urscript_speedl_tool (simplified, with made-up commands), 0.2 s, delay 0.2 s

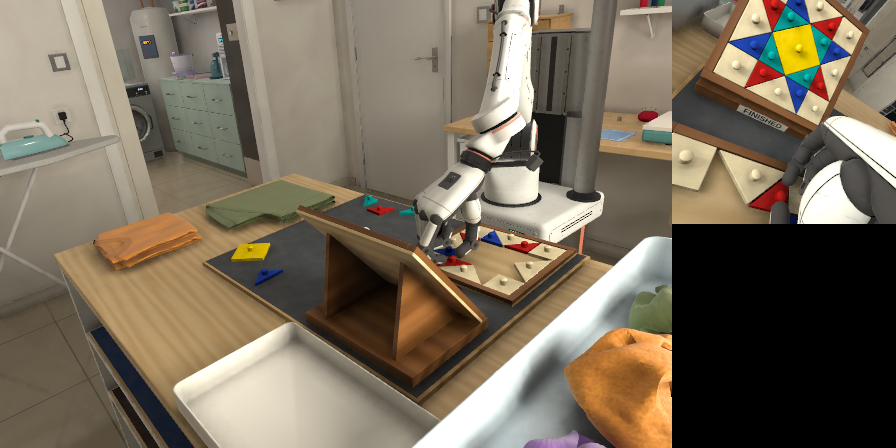R 186 484 867, 1 100 0, -91 0 -42, 11, tips 25 43 155, 25 90 157, 9 61 105, -14 56 92, -31 56 84. Base. Camera 510, -4 40 92, 99 10 0

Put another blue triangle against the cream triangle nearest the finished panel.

speedl(in_tool([-0.068, 0.021, -0.062, 0.00, 0.00, -0.09]), a=5)
rq_move(234)
set_thumb([0.000, 0.000, 0.000])
set_index([0.000, 0.000, 0.000])
set_middle([0.000, 0.000, 0.000])
set_ring([0.000, 0.000, 0.000])
set_little([0.000, 0.000, 0.000])
set_base([0.000, 0.000, 0.00])
